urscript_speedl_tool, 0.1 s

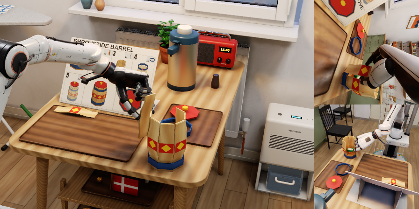R -20 863 1563, 46 73 -50, 71 3 70, 32, tips 22 31 176, 21 103 178, 9 64 89, -14 60 80, -31 60 72. Base. Camera 1772, 2 47 88, 100 -4 0

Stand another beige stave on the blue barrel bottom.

speedl(in_tool([-0.041, 0.008, 0.099, -0.02, -0.24, 0.09]), a=5)
rq_move(225)
set_thumb([0.000, 0.000, 0.000])
set_index([0.000, 0.000, 0.000])
set_middle([0.000, 0.000, 0.000])
set_ring([0.000, 0.000, 0.000])
set_little([0.000, 0.000, 0.000])
set_base([0.000, 0.000, 0.00])
